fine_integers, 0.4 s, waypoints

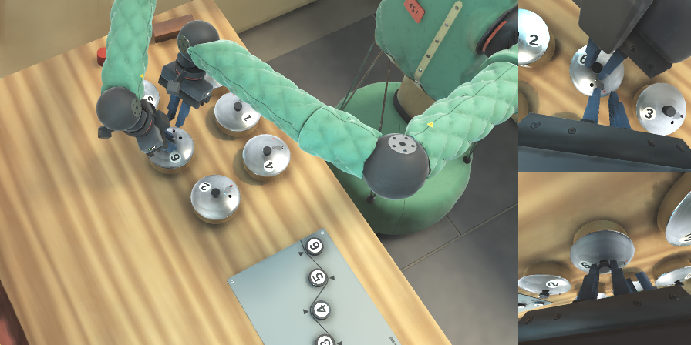R 812 -136 63, -43 14 -89, -31 -95 1, 21. L 769 -169 78, 42 13 -90, 25 -97 -3, 16. Camera 1205 551 1470, -32 -32 -89, -78 62 6
81168,-13566,6274,-29537,4748,7038,2064,76885,-16875,7789,-29603,-3642,-6745,1577

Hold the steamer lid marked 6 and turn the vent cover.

81259,-13595,6570,-29454,4846,7129,3376,76782,-16967,8110,-29664,-3499,-6758,1577
